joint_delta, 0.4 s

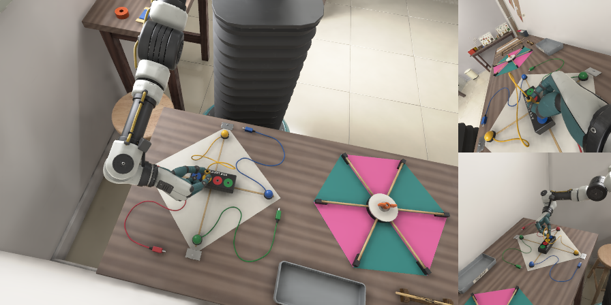R joints 44 18 35 77 -94 -32, 495 -191 74, -51 69 -50, 82 58 -4, 2, tips 15 35 124, 16 59 125, 7 45 66, -10 42 58, -22 41 53. Torso joints 369. Base. Camera 795 -160 785, -46 5 -89, 4 100 4

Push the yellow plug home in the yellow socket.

R437518679540481611498t500505499i501496499r500500500l500500500 T472 B500500500
